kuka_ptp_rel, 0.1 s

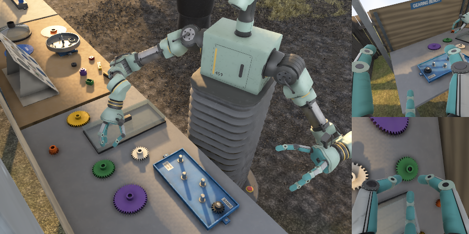R joints 42 52 -38 115 -161 99 -108, 551 -300 117, 54 10 -84, 46 -87 20, 38, tips 0 -29 146, 23 13 146, -23 13 146. L joints -5 40 47 124 -107 89 -128, 407 379 274, 76 -61 -22, -54 -78 31, 142, tips 0 82 147, 71 -41 147, -71 -41 147. Torso joints 407. Base. Camera 1110 375 1042, -62 -39 -68, -55 84 2

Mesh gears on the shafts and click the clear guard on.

R: PTP_REL {A1 3.02, A2 -1.19, A3 -4.31, A4 -2.72, A5 -0.14, A6 -0.20, A7 1.16}
R: GRIP(40.4)
